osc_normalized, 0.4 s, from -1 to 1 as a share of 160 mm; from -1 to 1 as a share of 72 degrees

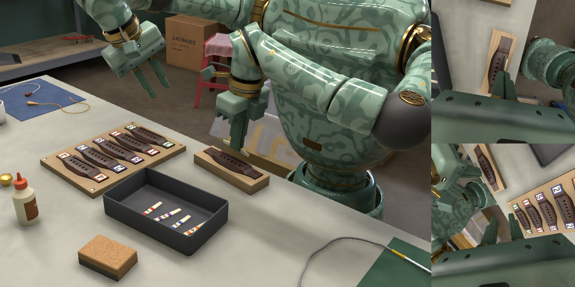R 562 -136 177, -44 12 -89, 86 -22 -46, 24. L 470 7 71, 0 -10 -99, -100 -4 0, 2. Camera 1069 543 507, -62 -62 -48, -71 70 2

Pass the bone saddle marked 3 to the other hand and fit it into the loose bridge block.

[0.011, -0.013, -0.003, 0.000, 0.000, 0.000, 0.56, -0.003, -0.002, -0.013, 0.001, 0.004, 0.001, 1.00]
